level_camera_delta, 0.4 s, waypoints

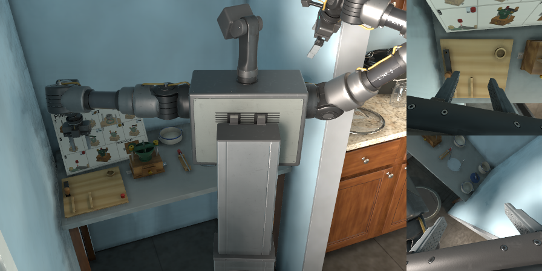R 356 487 1300, -17 83 53, 27 -48 84, 110. L -567 1000 1453, 1 100 0, 99 -1 11, 54. Base. Camera 1201, -2 55 84, 100 3 0

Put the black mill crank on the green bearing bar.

R500500500500500500500 L427576474500472501500 B500500500
